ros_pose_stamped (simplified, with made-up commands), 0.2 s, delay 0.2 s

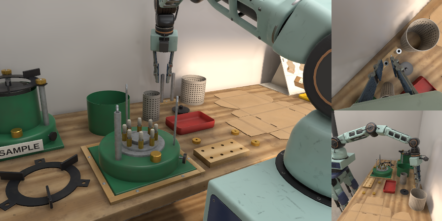R 763 -145 118, 22 -14 -97, -49 -87 1, 28. Base. Camera -112 361 398, 79 -48 -39, -50 -87 5
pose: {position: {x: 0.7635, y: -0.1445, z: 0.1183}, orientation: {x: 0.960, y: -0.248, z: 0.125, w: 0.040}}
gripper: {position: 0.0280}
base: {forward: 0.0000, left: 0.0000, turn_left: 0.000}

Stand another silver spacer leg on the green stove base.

pose: {position: {x: 0.7638, y: -0.1439, z: 0.1147}, orientation: {x: 0.960, y: -0.248, z: 0.127, w: 0.040}}
gripper: {position: 0.0003}
base: {forward: -0.0002, left: 0.0001, turn_left: 0.000}
